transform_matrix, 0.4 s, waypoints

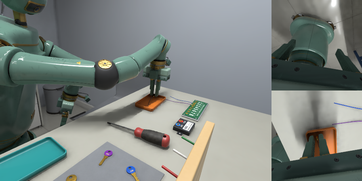R 705 -153 827, 1 0 -100, 70 -72 0, 13. L 296 -26 654, -29 0 -96, 0 -100 0, 110. Camera 404 -759 1086, 31 88 -35, 95 -30 6
right matrix: 0.718 0.696 0.008 0.705 0.696 -0.718 0.004 -0.153 0.008 0.003 -1.000 0.827; gripper: 0.013
left matrix: 0.956 0.000 -0.294 0.296 0.001 -1.000 0.004 -0.026 -0.294 -0.004 -0.956 0.654; gripper: 0.110

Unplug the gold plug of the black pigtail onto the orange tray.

right matrix: 0.716 0.698 0.002 0.705 0.698 -0.716 0.007 -0.153 0.007 -0.004 -1.000 0.897; gripper: 0.051
left matrix: 0.956 0.000 -0.293 0.295 0.001 -1.000 0.004 -0.026 -0.293 -0.004 -0.956 0.655
